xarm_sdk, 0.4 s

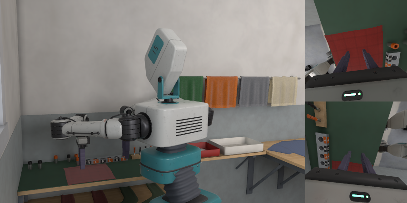R 431 -17 88, 2 -1 -100, -94 34 -2, 40. L 521 214 52, -1 -1 -100, 94 -34 0, 53. Base. Camera -870 913 609, 75 -65 -13, -65 -76 2
right.set_servo_cartesian([430.6, -17.1, 88.2, -179.0, 0.0, -109.8])
right.set_gripper_position(265)
left.set_servo_cartesian([521.5, 214.5, 52.2, -179.8, 0.5, 70.3])
left.set_gripper_position(350)
base.move(0.0, 0.0, 0.0)

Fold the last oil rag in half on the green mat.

right.set_servo_cartesian([452.7, 23.9, 66.4, -179.5, 0.2, -109.8])
left.set_servo_cartesian([532.1, 251.5, 46.9, -179.8, 0.3, 70.3])
left.set_gripper_position(304)
